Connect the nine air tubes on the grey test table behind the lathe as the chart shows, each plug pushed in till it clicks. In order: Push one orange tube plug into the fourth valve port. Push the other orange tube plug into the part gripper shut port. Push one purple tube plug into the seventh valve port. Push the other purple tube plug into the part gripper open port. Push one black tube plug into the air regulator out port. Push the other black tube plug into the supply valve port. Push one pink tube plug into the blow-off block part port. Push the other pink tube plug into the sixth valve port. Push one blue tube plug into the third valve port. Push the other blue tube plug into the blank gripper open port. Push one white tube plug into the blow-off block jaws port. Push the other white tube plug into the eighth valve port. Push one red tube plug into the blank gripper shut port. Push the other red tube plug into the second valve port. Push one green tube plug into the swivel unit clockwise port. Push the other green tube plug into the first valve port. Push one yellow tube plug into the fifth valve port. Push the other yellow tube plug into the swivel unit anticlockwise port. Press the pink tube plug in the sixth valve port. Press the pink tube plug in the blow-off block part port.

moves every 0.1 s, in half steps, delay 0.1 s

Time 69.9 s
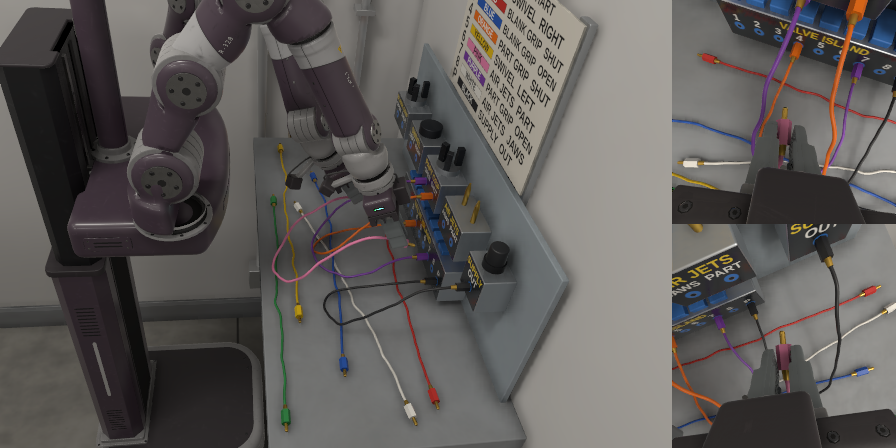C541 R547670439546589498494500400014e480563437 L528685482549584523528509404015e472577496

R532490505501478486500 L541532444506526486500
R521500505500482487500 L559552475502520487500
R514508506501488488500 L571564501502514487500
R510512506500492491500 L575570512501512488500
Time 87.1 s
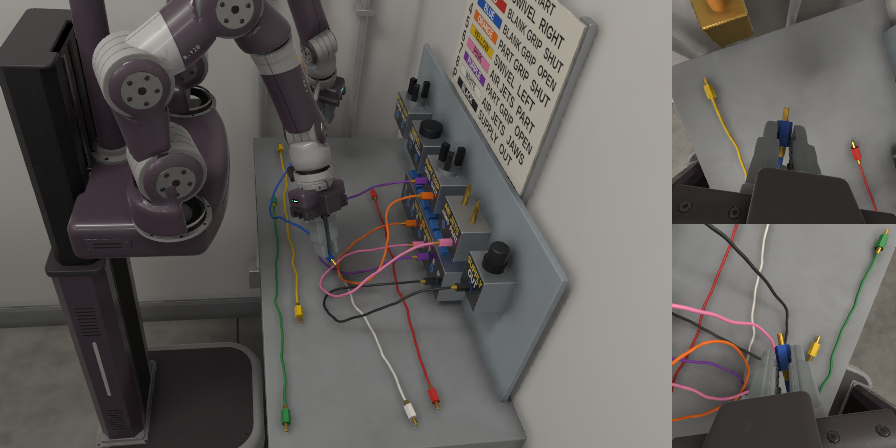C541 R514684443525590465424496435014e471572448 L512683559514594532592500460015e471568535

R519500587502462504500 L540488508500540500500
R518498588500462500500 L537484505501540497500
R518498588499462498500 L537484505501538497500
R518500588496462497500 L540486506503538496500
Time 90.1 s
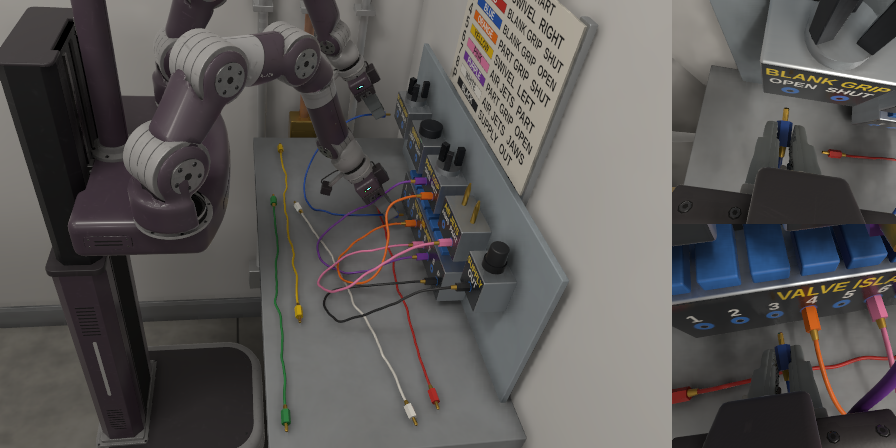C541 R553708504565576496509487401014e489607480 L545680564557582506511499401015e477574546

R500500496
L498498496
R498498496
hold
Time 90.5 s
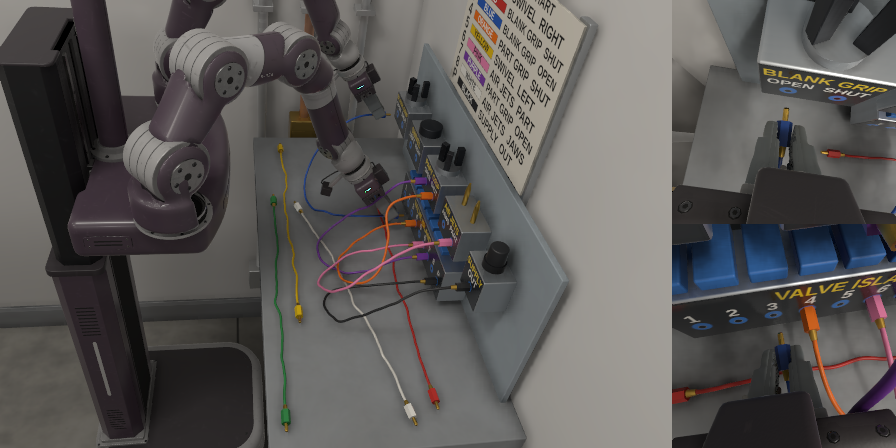C541 R554708504565576496509487401014e490607480 L545680563557582506511499401015e477574546

R499496498500498500500 L499496498
R504496500 L502496499
R508494502500496500500 L506496499
R508494502500496500500 L509496500
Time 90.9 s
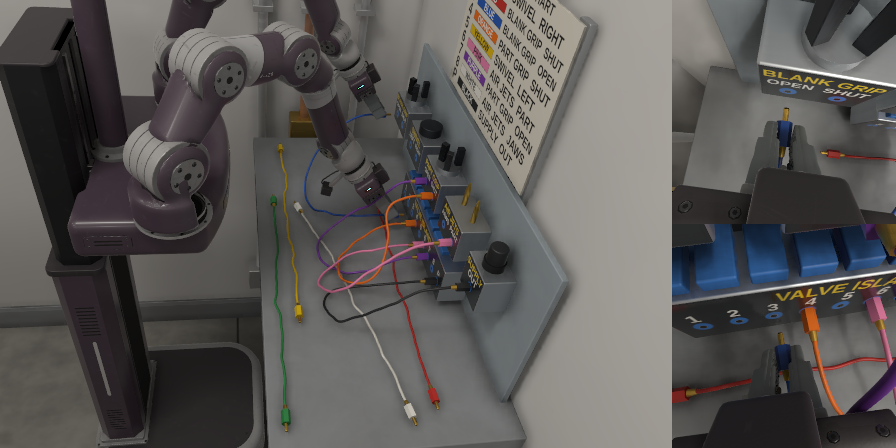C541 R554708504565576496509487401014e490606479 L545680563557582506511499401015e477574546

R508494502501496502500 L507496501
R509496500501496502500 L506494499
R509496500 L506494499
R509496500 L508498498
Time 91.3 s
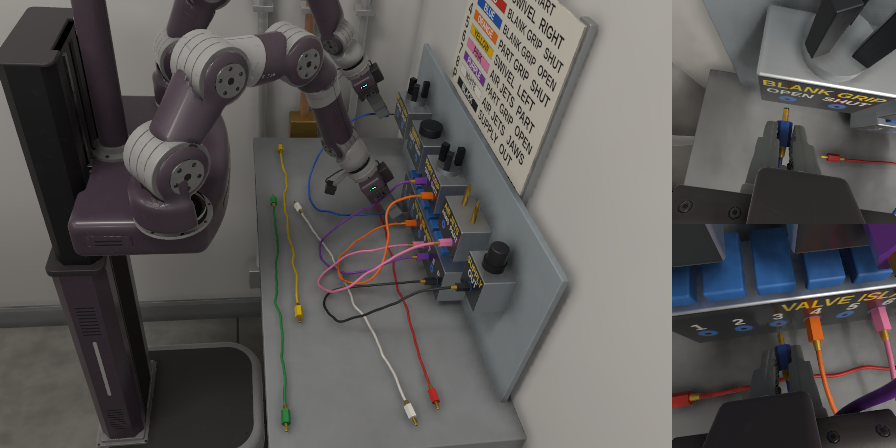C541 R556707505564577498512487402014e491606479 L547680564557582506511499401015e478574546

R512496501 L509498500
R512498501 L510496502
R511498499 L510496502
R511496499 L511496499
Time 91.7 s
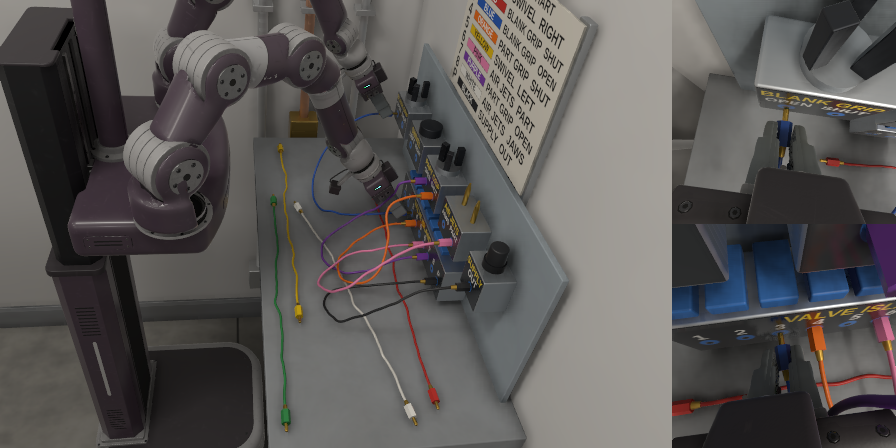C541 R558707505564576498512487402014e492607479 L549680564557582506511499401015e479575547

R512496501 L511496499
R514496501 L513496500
R517496502 L516496500
R517494502 L519494501
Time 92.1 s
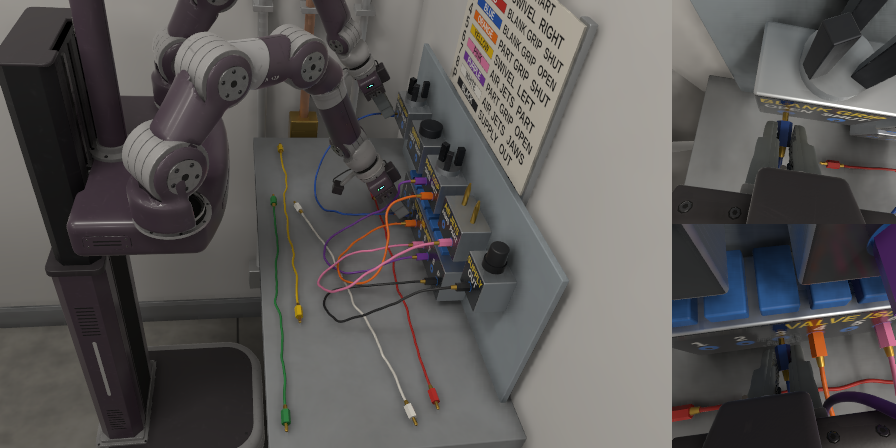C541 R560707505564577498513487402014e493607479 L550680564556582506512499401015e481575547

R519494501 L519494501
R524494503 L523494501
R529494503 L526494502
R531494504 L530494502
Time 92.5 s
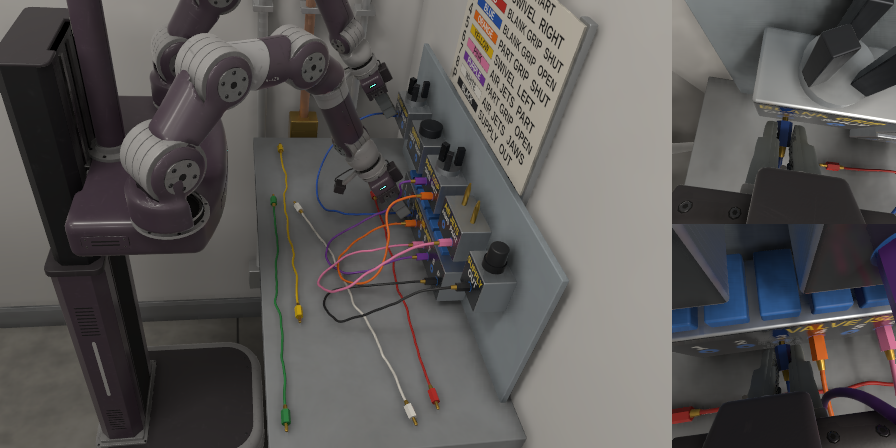C541 R560707505563578498513487402014e495608479 L551680565556583506512499401015e482576547

R506504499501500502500 L508502498500500500500
hold
hold
hold
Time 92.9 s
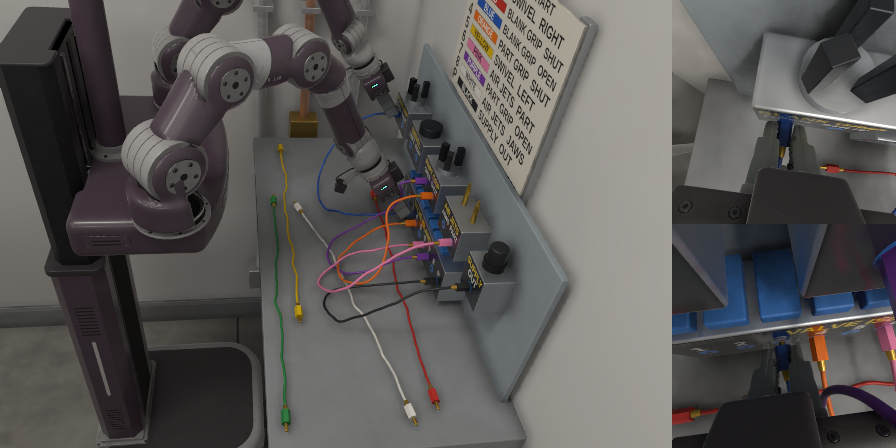C541 R561707505562579498513488402014e495607479 L552680565555583506512499401015e482575547

R508500498
hold
hold
R511500499
R513500500
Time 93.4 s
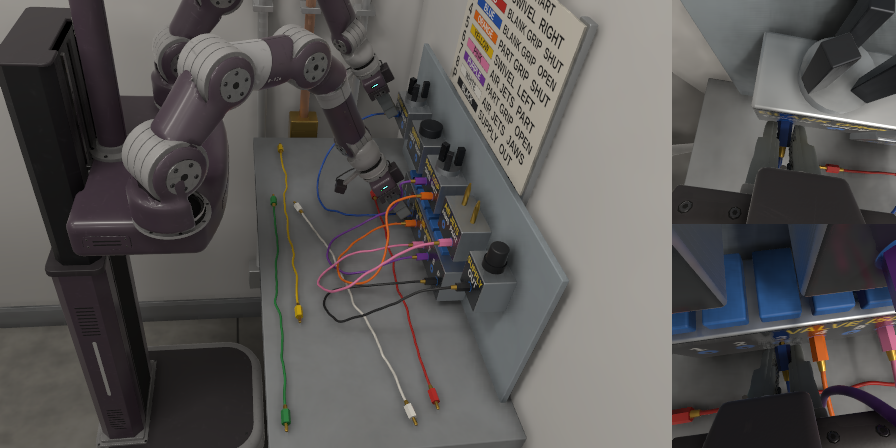C541 R561707505562579498513488402014e495607479 L552680565556583506512499401015e482576547

R518500500
R522500499
R523500501
R501500497500500500500 L503500496
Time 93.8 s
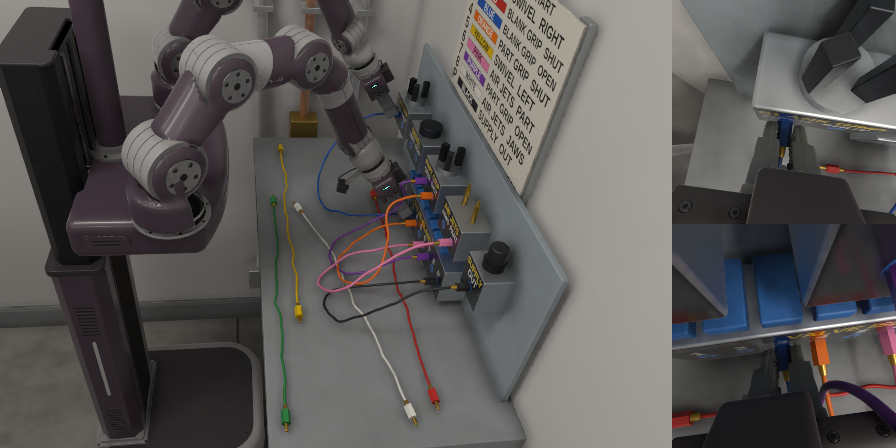C541 R562707506561579498513488402014e496607479 L552680565556583506512499401015e482576547

R502500499501500497500
hold
hold
hold
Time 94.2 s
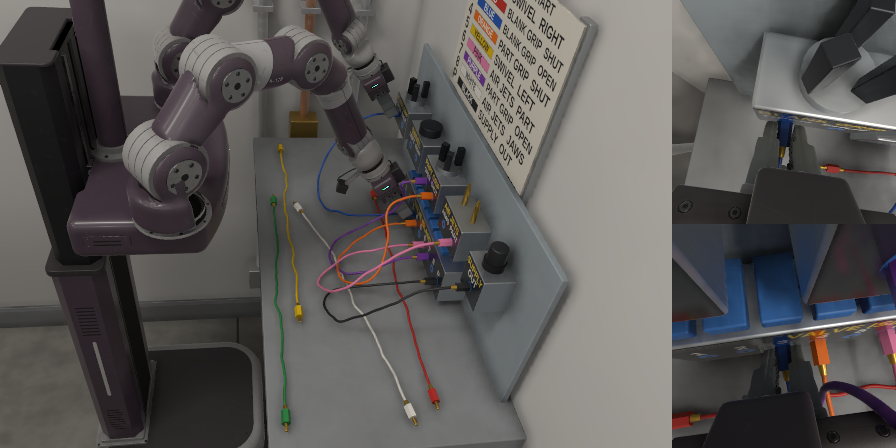C541 R562707506562578498512487402014e495608479 L552680565555583506512499401015e482575547

hold
R501500497500498500510 L499498498500500500510
R498500496500498500506 L497496499500500500506
R494496497 L495494498
R487486498500500500504 L489486497500500500504
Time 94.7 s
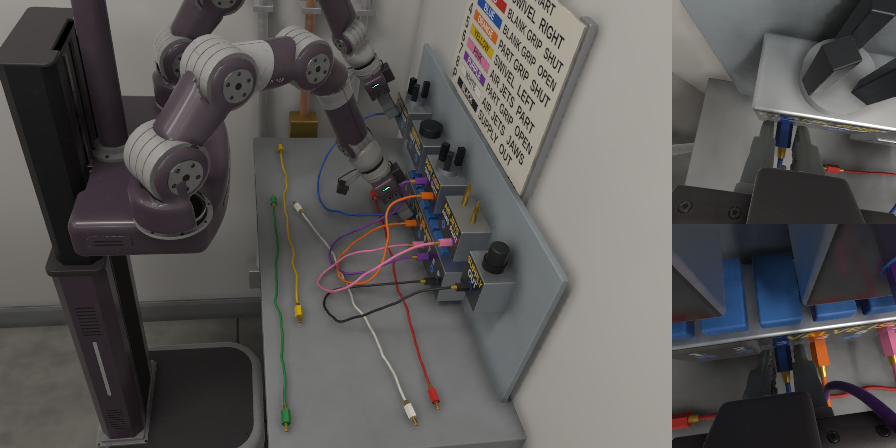C541 R562708505562578498513487402020e495608479 L553680565555583506512499401021e482575547

R477466494499502498500 L478472496500496500500
R465448489499504498500 L469460496500492500500
R455426483502508499500 L464456492499482498500
R450416479500512500500 L460464485500474500500
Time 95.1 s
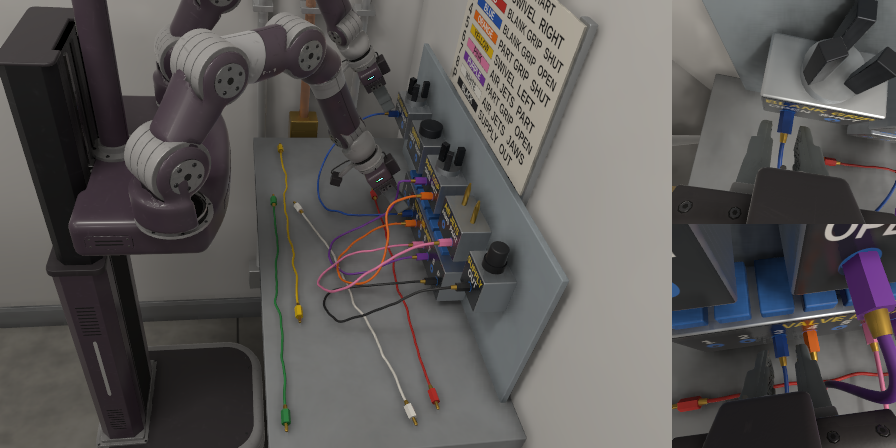C541 R557700504563578497511487401024e491602478 L548674565555583508516499401025e478571546

R454418477500512500500 L465484478500472500500
R459430479500510500500 L471502475498474501500
R464436479500510500500 L474512473498476501500
R465432473500514500500 L470518469499472503500
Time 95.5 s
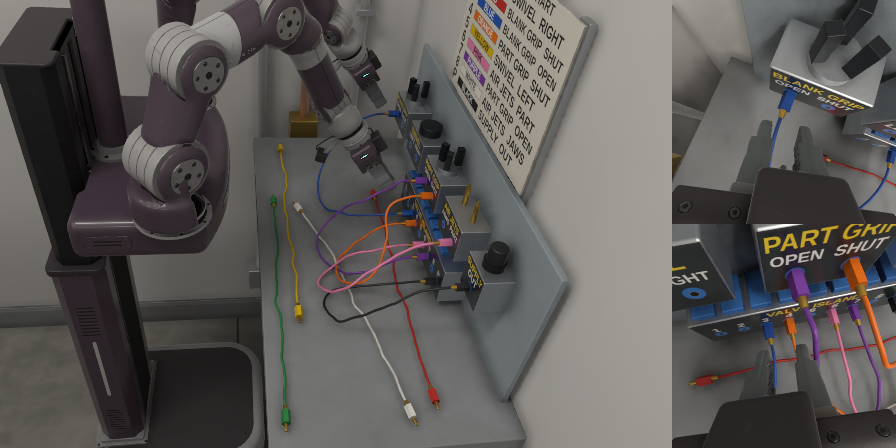C541 R547684500563577493504488401024e482588473 L542671561553583518535498406025e467571539

R461426462499518498500 L465524464499466503500
R470442436499522498500 L460526460498462501500e473532471
R485466413499524498500 L460526460498462501500e497512477
R502490394502528499500 L465528460498462501500e513504477
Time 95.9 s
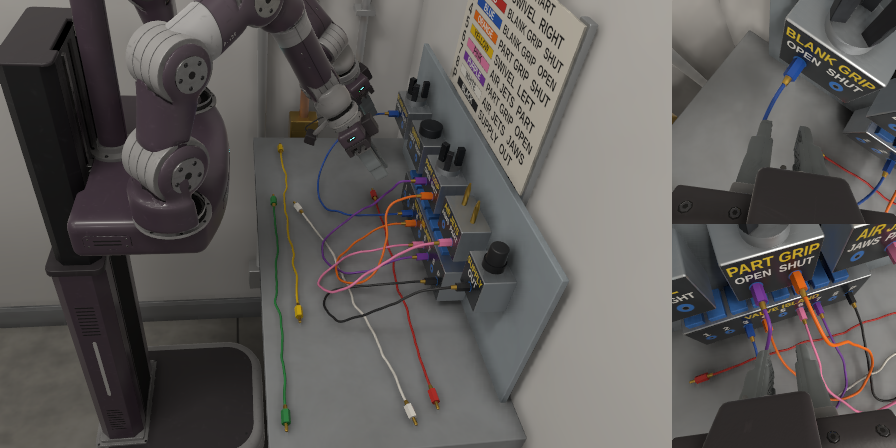C541 R541672491563577486491489401024e474577467 L535676554546584530556498417025e458580532

R511502385502532499500 L466530462498460501500e517504477
R515508379501532497500 L466530462498460501500e523504474
R512508378501532497500e514498463 L464528463498462501500e523506476
R510506379501532497500e516500462 L462528463496462502500e530506475
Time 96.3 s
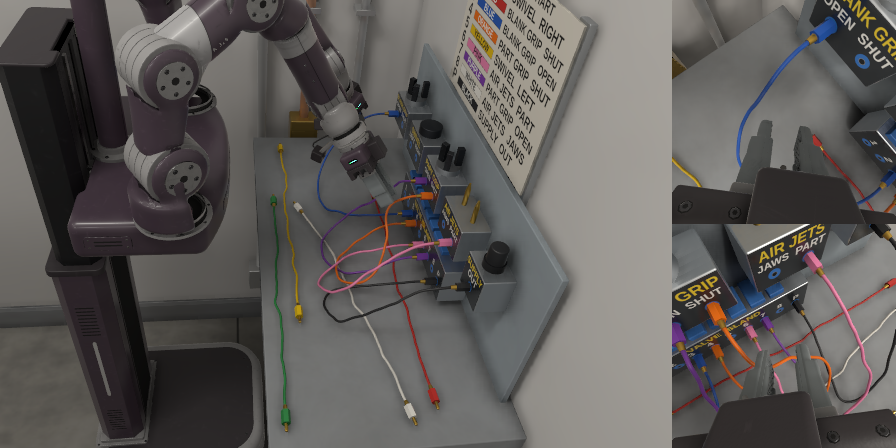C541 R544672467560576474471491405024e474575458 L528682546536584541577498436025e461581527

R510506379500532496500e516504462 L462528463496462500500e535504472
R513506380500532496500e516508462 L464530463498462501500e532510471
R513508380501532497500e519508460 L463528461498462501500e527516470
R511508381501532497500e520508462 L463528461498462501500e523518472
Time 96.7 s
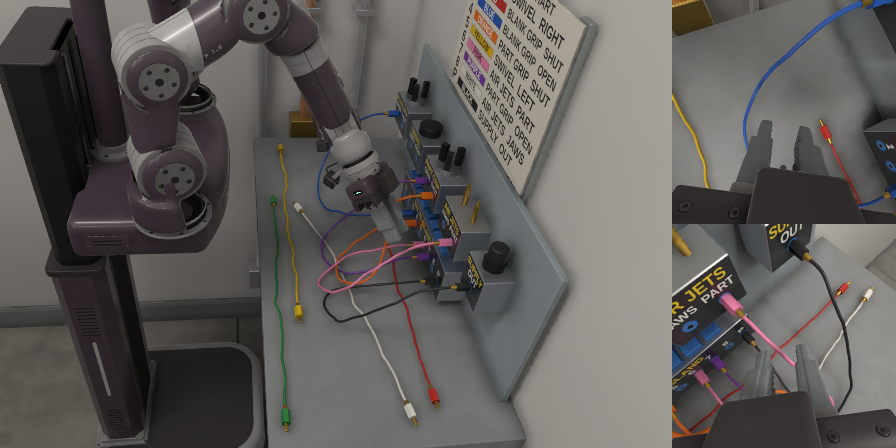C541 R547674443554575463451493413024e477575450 L520688539523585548592498460025e467582521

R511506381500532496500e523508463 L463528461496462502500
R510508383500532496500 L461528462496460502500
R510510383500530496500 L462528463496460500500
R509520386501530497500 L464528463497462499500
